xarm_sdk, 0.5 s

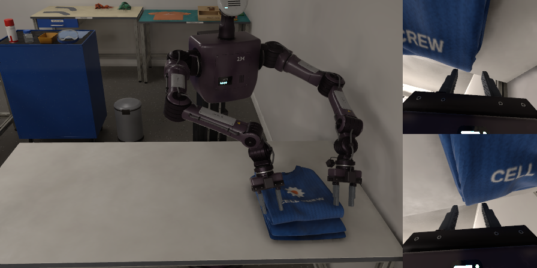R 663 -60 895, 59 1 -80, 22 96 17, 49. L 720 201 896, 53 -26 -81, 22 96 -17, 49. Base. Camera 1480 -631 1753, -81 30 -50, 34 94 1
right.set_servo_cartesian([662.7, -59.7, 895.2, 167.8, 34.6, 160.2])
right.set_gripper_position(376)
left.set_servo_cartesian([720.0, 200.8, 896.2, -168.2, 34.5, 173.9])
left.set_gripper_position(381)
base.move(0.0, 0.0, 0.0)

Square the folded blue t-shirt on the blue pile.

right.set_servo_cartesian([666.2, -59.6, 876.5, 167.8, 34.6, 160.2])
left.set_servo_cartesian([721.3, 200.5, 876.9, -168.2, 34.5, 173.9])
base.move(0.1, 0.0, 0.0)
